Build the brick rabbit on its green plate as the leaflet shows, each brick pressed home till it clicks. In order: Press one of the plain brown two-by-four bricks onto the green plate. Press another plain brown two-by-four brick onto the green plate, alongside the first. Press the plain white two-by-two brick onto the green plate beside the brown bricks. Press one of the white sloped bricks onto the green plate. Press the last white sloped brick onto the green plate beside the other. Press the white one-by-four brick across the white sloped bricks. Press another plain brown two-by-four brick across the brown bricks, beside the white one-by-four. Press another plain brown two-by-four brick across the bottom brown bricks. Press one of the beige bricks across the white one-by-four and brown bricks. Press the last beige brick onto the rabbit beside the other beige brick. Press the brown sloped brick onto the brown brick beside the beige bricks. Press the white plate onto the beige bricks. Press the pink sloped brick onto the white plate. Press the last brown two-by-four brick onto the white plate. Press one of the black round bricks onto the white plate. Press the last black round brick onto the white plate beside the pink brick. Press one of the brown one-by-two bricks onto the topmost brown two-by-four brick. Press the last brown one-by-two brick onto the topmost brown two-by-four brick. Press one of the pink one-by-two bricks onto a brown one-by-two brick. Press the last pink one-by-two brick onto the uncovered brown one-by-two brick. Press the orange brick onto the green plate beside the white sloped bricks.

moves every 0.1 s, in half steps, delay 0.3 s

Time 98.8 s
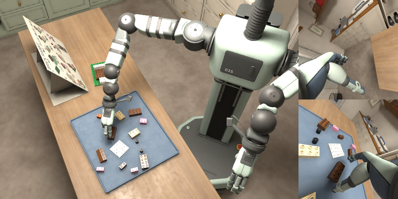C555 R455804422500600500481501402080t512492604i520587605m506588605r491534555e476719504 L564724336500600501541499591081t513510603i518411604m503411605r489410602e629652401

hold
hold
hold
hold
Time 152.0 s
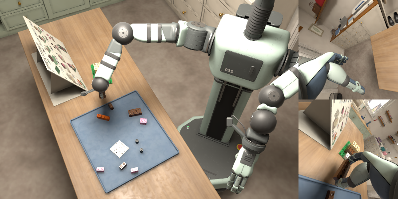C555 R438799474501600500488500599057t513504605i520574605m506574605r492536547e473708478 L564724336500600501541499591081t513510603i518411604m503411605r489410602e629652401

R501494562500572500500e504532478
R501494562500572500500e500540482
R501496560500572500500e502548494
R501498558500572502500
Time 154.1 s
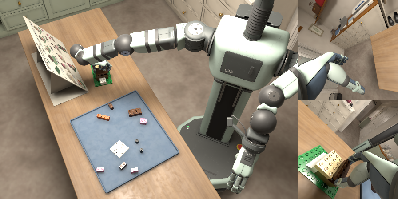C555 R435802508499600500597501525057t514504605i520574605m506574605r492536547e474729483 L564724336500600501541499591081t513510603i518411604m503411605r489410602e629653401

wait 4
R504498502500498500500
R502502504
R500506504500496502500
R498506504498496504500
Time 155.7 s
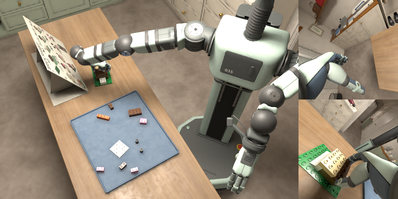C555 R434805509498600499596502527057t513504605i520574605m506574605r492536547e474731484 L565724336500600501541499591081t513510603i518411604m503411605r489410602e629653401

R496520498
R496522498500498500500
hold
hold
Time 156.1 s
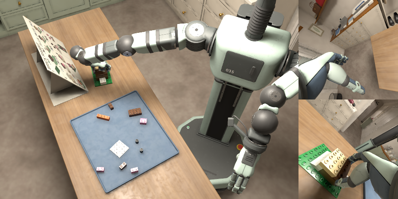C555 R434805509498600500596502527057t513504605i520574605m506574605r492536547e475732485 L565724336500600501541499591081t513510603i518411604m503411605r489410602e628653401

hold
R500508498t502531495i499483499m499483498
R506500498t501513499i500493500m500493499
R506500498t499500500i500501500m501500500
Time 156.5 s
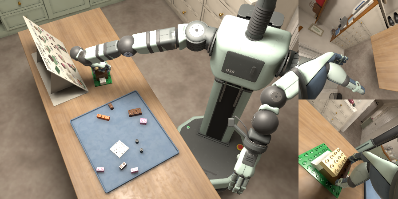C555 R433806509498600500596502527057t512505605i520575605m506575605r492536547e475733485 L565724336500600501541499591081t513510603i518411604m503411605r489410602e628653401

Rt499500500m500501500
Rt499500500i500501500
R506496498t500500501m500501500
R506488500t500499500i500502500m500502500
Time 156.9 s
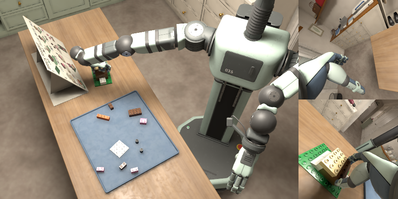C555 R433806509498600500596502527059t513503605i520575605m506575605r492536547e474731484 L564724336501600501541499591081t513510603i518411604m503411605r489410602e628653401

R506480500t500494500i500506500m500506500r500499502
R504468502t500491499i500508500m500507500r500499504
R504462500t500493499i500505500r500499504
R506466500t500498500r500499505
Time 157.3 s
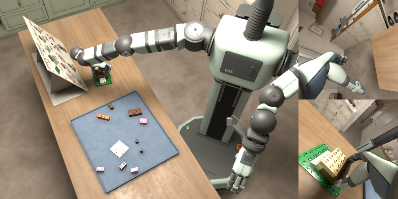C555 R434805508498600500596502527063t513501605i520577605m506577605r492536547e474731484 L564724336500600501541499591081t513510603i518411604m503411605r489410602e629653401

R506476500r500499504
Rr500499504
hold
hold
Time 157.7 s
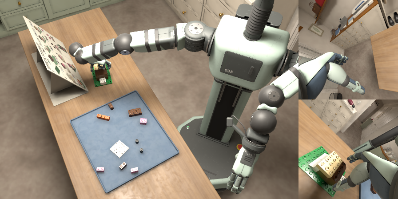C555 R434799508498600499596502527077t512494604i520584605m506584605r492535552e473727482 L564724336500600501541499591081t513510603i518411604m503411605r489410602e629653401

hold
R504496500
Ri499501500m499495500
Rt500498500i496503500m498475494
Rt500496499i494504499m499457476
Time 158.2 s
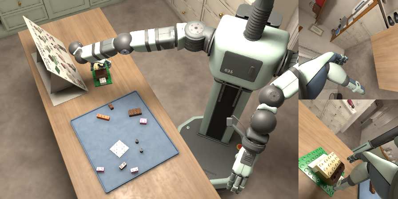C555 R434798509498600500596502527076t512495605i520584605m506584605r492534555e473726482 L564724336500600501541499591081t513510603i518411604m503411605r489410602e629653401

Rt500495499i494504499m500460462
Rm502477467
hold
Rm500498494
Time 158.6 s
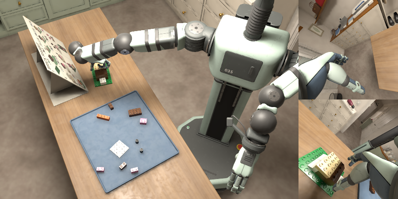C555 R434797508498600500596502527068t512493604i517587605m503560599r492534555e473726482 L564724336500600501541499591081t513510603i518411604m503411605r489410602e629653401

Rm500500496
hold
Rt500504501i499499500
R508498492t500508501i499496501m500500499
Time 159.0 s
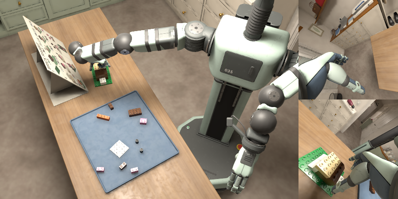C555 R434797508498600500596502527060t512490603i513588604m505537566r492534555e473726482 L564724336500600501541499591081t513510603i518411604m503411605r489410602e629653401

R512500478t500510497i500493499
R518502454500492500500t500512491i500492494
R523504430500482500500t500511488i500491490
R531506406500468498500t500510489i500491487
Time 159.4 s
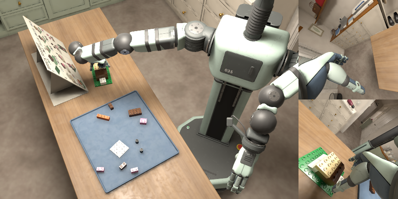C555 R434797508498600500596502527055t512493604i512585605m505537563r492534555e473726482 L564724336500600501541499591081t513510603i518411604m503411605r489410602e629653401

R537506390500458498500t501510493i501491491e501452444
R539506380500454498500t500504497i501490495e503434448
R539506378500452500500t500502499i500497499
R537506382500452500500t500503500i500497500
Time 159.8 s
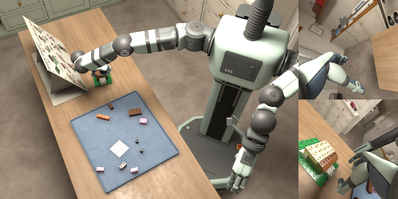C555 R438799494498600499592502539034t513508594i512572596m505537563r492534555e473721473 L564724336501600501541499591081t513510603i518411604m503411605r489410602e629653401

R535504382500452500500t500502500i500499500
R535506380500454500500t501507499i501493498m500500498r500500499
R537506380500454500500t501500500i500498500m500499500r500501500
R537506380500454500500t500500499i500498500r500501500
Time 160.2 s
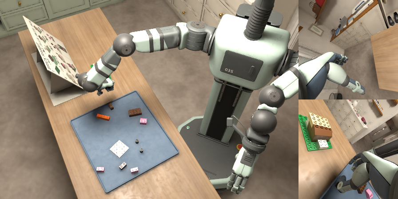C555 R445800469498600499573502568026t513513591i513565592m505537563r492534555e475710462 L564724336500600501541499591081t513510603i518411604m503411605r489410602e629652401

R537506382502452500500t500506498i501494498m500500499r500500499
R537506380500452498500t500501500i500501500m500501500r500499500
R535508382500452498500
R533512388500456500500m500500501r500500501
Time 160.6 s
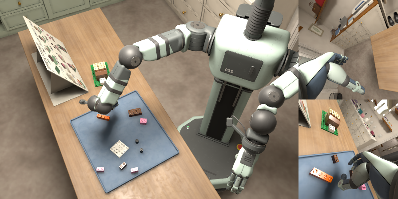C555 R453801444499600499547501589020t514516590i514561591m505536562r492534555e483709444 L564724336501600501541499591081t513510603i518411604m503411605r489410602e629652401

R531514394500458500500
R527516410500464500500
R521520428500472500500
R516522456500484500500
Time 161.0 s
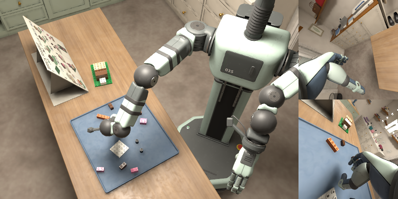C555 R460804419500600500514500599019t514517590i514562591m505537562r492533555e498715426 L564724336500600501541499591081t513510603i518411604m503411605r489410602e629652401

R510522480
R504514496498498500500
hold
hold
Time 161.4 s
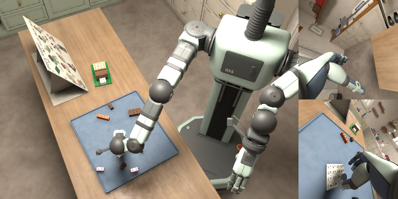C555 R465808403500600501493499600020t514517590i514562591m505537562r492534556e510727418 L565724336500600501541499591081t513510603i518411604m503411605r489410602e629652401

hold
hold
R502498504
hold
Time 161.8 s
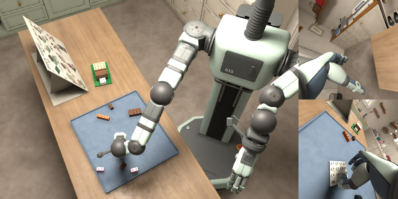C555 R465810402500600500492500600020t514517590i514562591m505537563r492534556e511729418 L564724336500600501541499591081t513510603i518411604m503411605r489410602e629652401

R498498508
hold
hold
hold
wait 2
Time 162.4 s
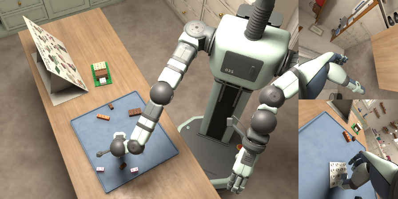C555 R465810402500600500493500600020t514517590i514562591m505537563r492534556e511729419 L564724336500600501541499591081t513510603i518411604m503411605r489410602e629652401

hold
hold
hold
R504498502
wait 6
R504504502
R506512502
R506522500
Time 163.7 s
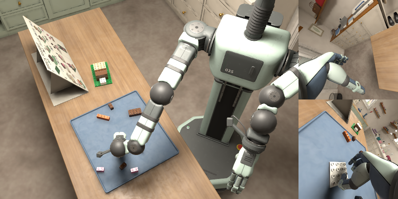C555 R465810402500600500493500600020t514517590i514562591m505537563r492534556e511729419 L564724336500600501541499591081t513510603i518411604m503411605r489410602e629652401

R504528500
R502524502
R502514504
R502506504
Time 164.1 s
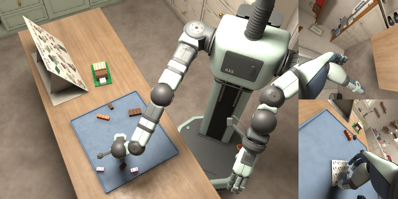C555 R465814402500600500493500600020t514517590i514562591m505537562r492534556e511732419 L564724336500600501541499591081t513510603i518411604m503411605r489410602e629652401

hold
hold
Rt500499500
Rt500501500i500498500
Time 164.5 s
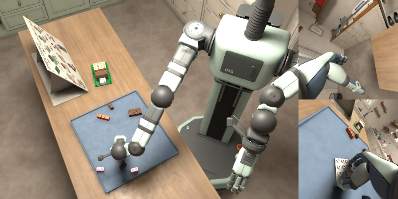C555 R465817401500600500493500600020t513517590i514562591m505537563r492534556e512737420 L564724336500600501541499591081t513510603i518411604m503411605r489410602e629652401

Rt501505500i501495500
hold
Ri501495500
Rt500499500i500499500
Rt500502499i500496498m500500499r500500499
Rt500505498i501494497m500500497r500500497
R504498502
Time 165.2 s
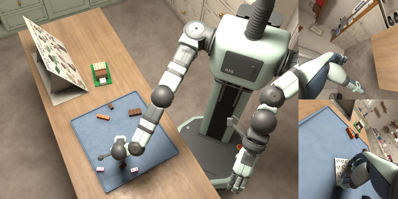C555 R465817402500600500493500600016t514519591i514559592m505537562r492534556e512737420 L565724336500600501541499591081t513510603i518411604m503411605r489410602e629652401

Rt500507498i501493498m500500497
Rm500500497r500500498
Rr500500498
Rm500500497r500500498
hold
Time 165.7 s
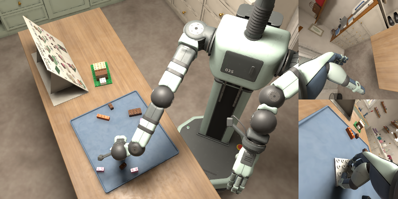C555 R465817401500600500493500600016t514519590i514559592m505537559r492534553e512737420 L564724336500600501541499591081t513510603i518411604m503411605r489410602e629652401

R504496504m500500498r500500498
R504482504m500500498r500500498
R500468508
R492458536500494502500t501506498m500500498r500501498
R485458570500486500500
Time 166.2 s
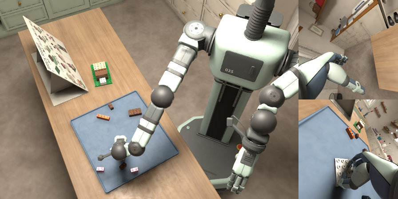C555 R465817402501600500492500600016t514519591i514559592m505537556r492534550e512737420 L564724336500600501541499591081t513510603i518411604m503411605r489410602e629652401

R479460598502478500500
R475468614502474498500
R475474624500470498500m500501499r500501499
R473480626500470498500
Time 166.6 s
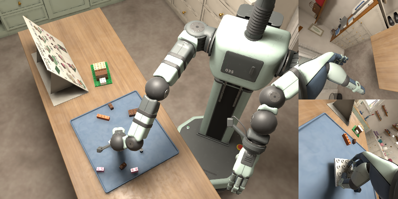C555 R462809410500600500486500599016t514519591i514559592m505537553r492535548e506723420 L565724336500600501541499591081t513510603i518411604m503411605r489410602e629652401

R473482626500470500500
R473482626500470500500
R473482626500470500500
R471484626500472500500
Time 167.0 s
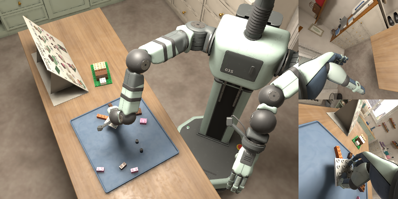C555 R455804436500600500466500594016t514519591i514559592m505538553r492536547e489703436 L564724337500600501541499591081t513510603i518411604m503411605r489410602e629652401

R471484626500472500500
R471484624500470500500e485466592
R471484624500470500500
R471484624500470500500
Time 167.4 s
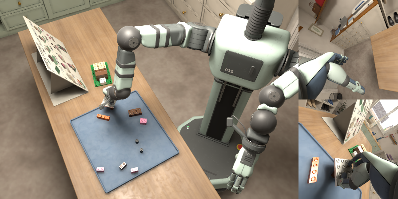C555 R448801462500600500447500585016t514519591i514559592m505538552r492536547e480694456 L564724336500600501541499591081t513510603i518411604m503411605r489410602e629652401

R471486626500472500500t500505498
R471486626502472500500t500503499i501496499
R471488622502472500500m500500502r500500501
R471492616500474500500m500499502r500500502
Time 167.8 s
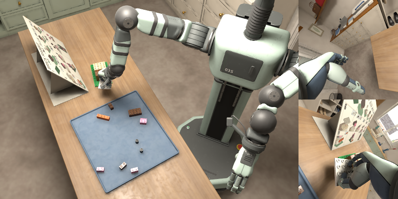C555 R441798488500600499430501571016t514519591i514559592m505538552r492536547e478687476 L564724336500600501541499591081t513510603i518411604m503411605r489410602e629652401

R477500600500478500500m500499503
R483506580500484500500r500499502
R489512550500490502500
R496518524
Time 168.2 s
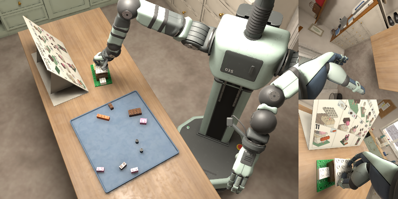C555 R434796512501600500417500556016t514519591i514559592m505537554r492536548e479684488 L564724336500600501541499591081t513510603i518411604m503411605r489410602e629652401

R502514508
hold
hold
hold
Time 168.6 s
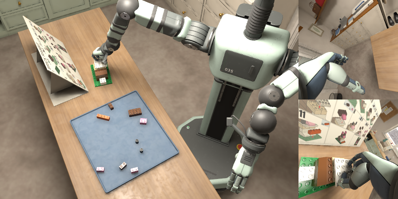C555 R431800521500600500414500551016t514519591i514559592m505537556r492535549e478688493 L564724337500600501541499591081t513510603i518411604m503411605r489410602e629652400

hold
R502498502
hold
R500498500
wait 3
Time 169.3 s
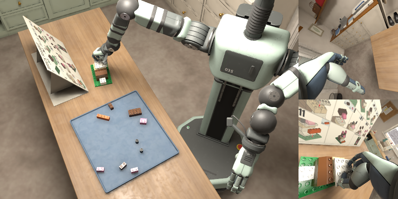C555 R431800521500600500414500551016t514519591i514559592m505537556r492535550e478689493 L564724336500600501541499591081t513510603i518411604m503411605r489410602e629652400

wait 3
R500494500498498502500
R496488500498496504500
R494486500500496504500
R494488500500498504500
R498492500
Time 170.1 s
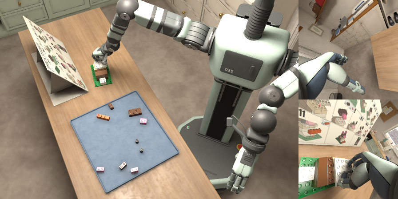C555 R431800521500600500414500551016t514519591i514559592m505537556r492535550e478689493 L564724336500600501541499591081t513510603i518411604m503411605r489410602e629652400

hold
hold
hold
hold
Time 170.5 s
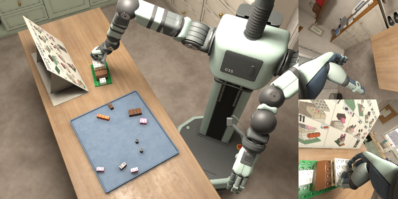C555 R429798521497600500413498549016t514519591i514559592m505537556r492535550e478688493 L564724336500600501541499591081t513510603i518411604m503411605r489410602e629652400

hold
R502500500
R502504502500498502500
R502508502
R502510502500500502500
R502508502
R502506502
R504506502
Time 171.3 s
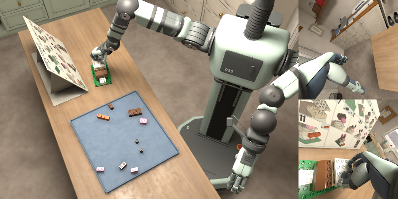C555 R429799521497600500413497549016t514519591i514559592m505537556r492535550e478689493 L564724336500600501541499591081t513510603i518411604m503411605r489410602e629652400

R504508502
R504510502
R504514502i500496498
R504514502t499504499i500495498
